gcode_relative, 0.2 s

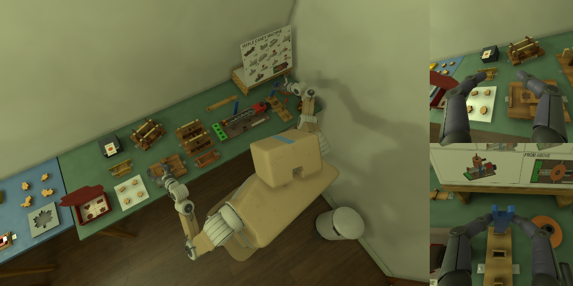R 526 -663 138, 76 -11 -64, -15 -99 0, 28, tips 0 -21 146, 0 23 147. L 481 338 241, 92 10 -37, -1 -96 -28, 51, tips 0 34 145, 0 -33 146. Base. Camera -12 334 1303, 35 -28 -89, -62 -78 1

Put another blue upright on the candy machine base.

T1 G91 G1 X0.0 Y0.0 Z0.0 A0.0 B0.0 C0.0 S8.7
T1 M100 (thumb) 0.0 29.0 -13.3
T1 M100 (index) 0.0 -37.6 -21.3
T2 G91 G1 X0.0 Y0.0 Z0.0 A0.0 B0.0 C0.0 S51.1
